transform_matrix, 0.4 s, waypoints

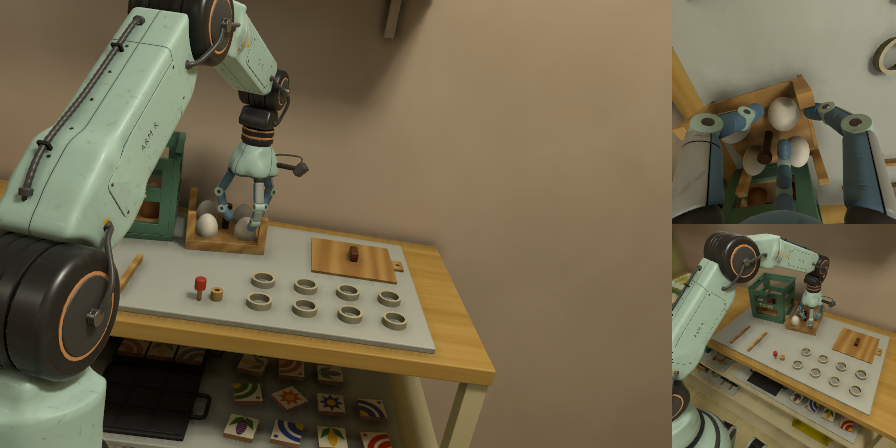R 555 -168 74, 0 0 -100, -77 64 0, 52, tips 0 -34 146, 30 17 147, -29 17 147. Base. Camera -518 -192 488, 93 -13 -35, -7 -98 18
matrix: -0.637 -0.771 0.002 0.555 -0.771 0.637 0.001 -0.168 -0.002 -0.001 -1.000 0.074; gripper: 0.052; thumb: 0.000 -0.034 0.146; index: 0.030 0.017 0.147; middle: -0.029 0.017 0.147
base: 0.000 0.000 0.000

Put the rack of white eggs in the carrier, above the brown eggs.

matrix: -0.627 -0.779 0.003 0.570 -0.779 0.627 0.000 -0.150 -0.002 -0.002 -1.000 0.116; index: 0.030 0.017 0.146; middle: -0.030 0.017 0.146
